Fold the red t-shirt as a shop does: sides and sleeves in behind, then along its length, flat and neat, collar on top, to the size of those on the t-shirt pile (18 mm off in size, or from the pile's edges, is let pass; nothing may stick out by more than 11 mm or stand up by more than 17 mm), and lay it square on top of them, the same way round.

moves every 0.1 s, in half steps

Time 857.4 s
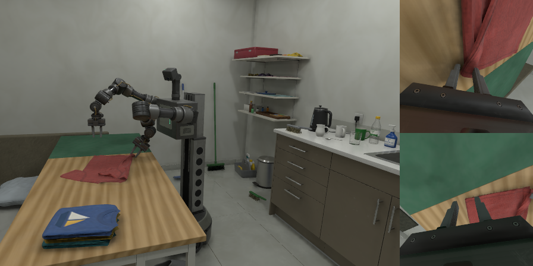C512 R320617714500600500599500517038e343529771 L385645704442581508420442511030e413557645

L482498503501500512500
L488498501
hold
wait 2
L500500500500500500495
hold
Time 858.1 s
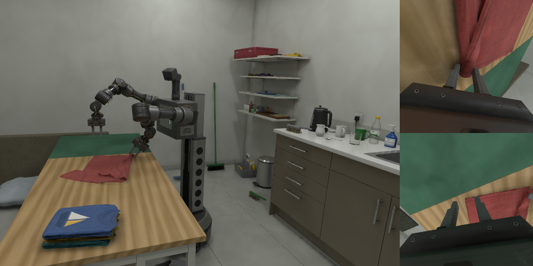C512 R320617714500600500599500517038e343529771 L383645704439579508422438511030e413559644

hold
L500500500500500500495
hold
hold
L501500502500500500495
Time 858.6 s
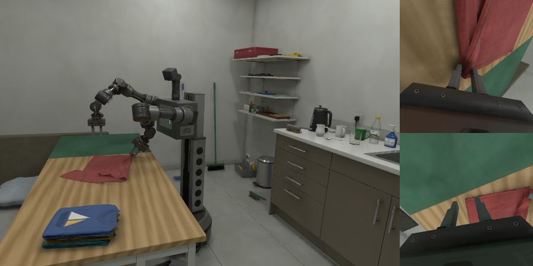C512 R320617714500600500599500517038e343529771 L383645704439579508422438511023e413559644

hold
L500500500500500500497
hold
L502500499
hold
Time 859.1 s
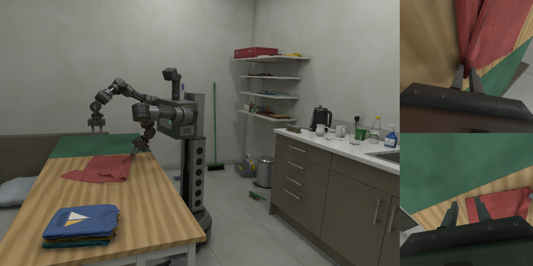C512 R320617714500600500599500517038e343529771 L383645704439579508422438511015e413559644

L500500500500500500496
hold
L500500500500500500497
hold
L501498502500500500497
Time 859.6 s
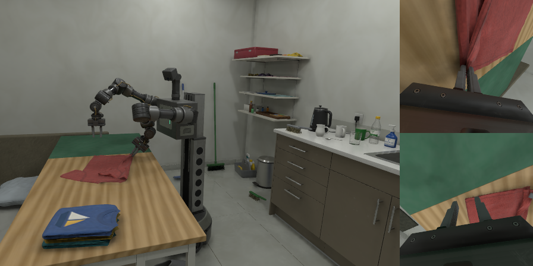C512 R320617714500600500599500517038e343529771 L384645704439579508422438511006e413559644

hold
L500500500
hold
hold
L500500500500500500505
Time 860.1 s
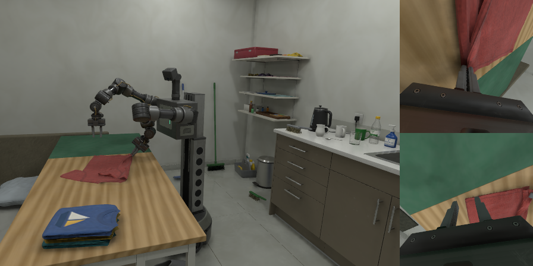C512 R320617714500600500599500517038e343529771 L384645704439579508422438511003e413559644

L498498501499500498500
L498492501500496493500
L496488501499494488500
L494486502498492484500
L494486502497492480500
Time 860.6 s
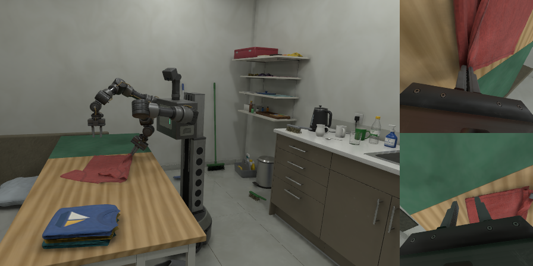C512 R320617714500600500599500517038e343529771 L383643704444583506418444508003e412553647

L493484500498490477500
L490488500498490477500
L488492501500490476500e499466518
L488494501500490473500
L487494502500490470500
